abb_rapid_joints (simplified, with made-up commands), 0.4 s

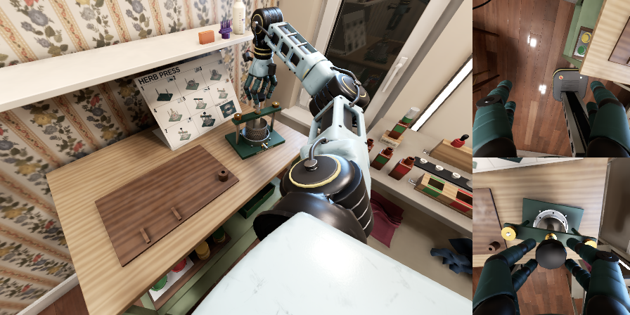R joints 56 85 -32 68 -102 111 -94, 378 -634 219, 0 0 -100, -28 -96 0, 44, tips 18 -30 131, 19 30 131, -19 30 131, -19 -30 131. L joints 113 65 -92 120 -71 102 -33, 387 239 246, 0 0 -100, 0 -100 0, 112, tips 19 66 131, 19 -66 131, -19 -66 131, -19 66 131. Torso joints 652. Base. Head -56 47. Camera 98 -68 553, 38 -57 -73, -83 -56 0
T_ROB_R: MoveAbsJ [56.2,84.7,-32.5,68.3,-102.4,110.7,-93.7], v10, fine, tool0;
T_ROB_R: g_MoveTo 43.8;
T_ROB_R: Set_thumb [18.4,-29.8,130.6];
T_ROB_R: Set_index [18.6,30.3,131.2];
T_ROB_R: Set_middle [-18.6,29.6,130.8];
T_ROB_R: Set_ring [-18.6,-30.2,131.1];
T_ROB_L: MoveAbsJ [113.4,65.1,-91.7,120.0,-71.5,101.8,-33.3], v10, fine, tool0;
T_ROB_L: g_MoveTo 111.7;
T_ROB_L: Set_thumb [18.6,66.1,131.0];
T_ROB_L: Set_index [18.6,-66.1,131.0];
T_ROB_L: Set_middle [-18.6,-66.1,131.0];
T_ROB_L: Set_ring [-18.6,66.1,131.0];
Set_torso [652.3];
Set_base [0.0,0.0,0.0];
Set_head [-55.9,46.5];

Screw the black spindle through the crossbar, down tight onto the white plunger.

T_ROB_R: MoveAbsJ [56.7,84.9,-33.2,68.3,-102.1,110.6,-156.2], v10, fine, tool0;
T_ROB_R: g_MoveTo 34.3;
T_ROB_R: Set_thumb [18.4,-25.8,130.6];
T_ROB_R: Set_index [18.6,25.3,131.2];
T_ROB_R: Set_middle [-18.6,24.6,130.8];
T_ROB_R: Set_ring [-18.6,-25.2,131.1];
